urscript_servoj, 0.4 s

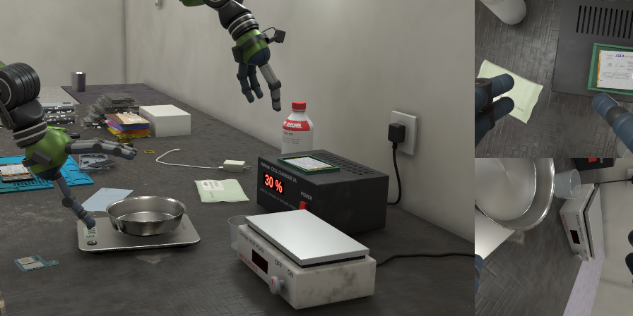R joints -7 4 68 5 -53 -15, 608 -118 125, 81 30 -50, 47 17 87, 126, tips 0 -75 146, 12 74 147, -12 74 147. L joints 0 38 45 13 -45 126, 768 250 242, 16 32 -93, 77 -63 -9, 71, tips 0 45 146, 12 -44 147, -12 -44 147. Torso joints 827. Camera 1222 -1068 461, -35 90 -24, 93 37 2
servoj([-0.1279, 0.0719, 1.1932, 0.0957, -0.9215, -0.2702]) # right
rq_move(0) # right
set_thumb([0.000, -0.075, 0.146]) # right
set_index([0.012, 0.074, 0.147]) # right
set_middle([-0.012, 0.074, 0.147]) # right
servoj([0.0018, 0.6613, 0.7918, 0.2262, -0.7914, 2.2006]) # left
rq_move(111) # left
set_thumb([0.000, 0.045, 0.146]) # left
set_index([0.012, -0.044, 0.147]) # left
set_middle([-0.012, -0.044, 0.147]) # left
set_torso([0.827])

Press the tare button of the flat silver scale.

servoj([-0.1282, 0.0782, 1.1727, 0.0970, -0.9083, -0.2716]) # right
servoj([0.0002, 0.6565, 0.8011, 0.2268, -0.7746, 2.2362]) # left
rq_move(110) # left
set_index([0.012, -0.043, 0.147]) # left
